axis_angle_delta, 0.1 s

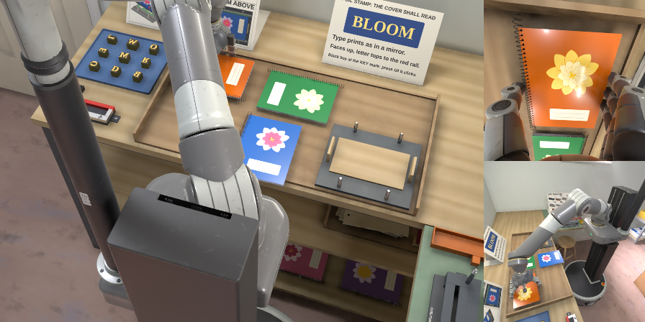R 687 257 42, 1 0 -100, 100 2 1, 150, tips 0 -88 177, 30 86 179, 0 86 179, -30 86 179. Base. Camera -469 -213 1303, 56 19 -81, 31 -95 -1

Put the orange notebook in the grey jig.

position: 0.0 0.0 2.3; gripper: 13.5; thumb: 0.0 2.8 0.6; index: 0.0 -1.3 0.4; middle: 0.0 -1.4 0.4; ring: 0.0 -1.3 0.3
base: 0.0 0.0 0.0
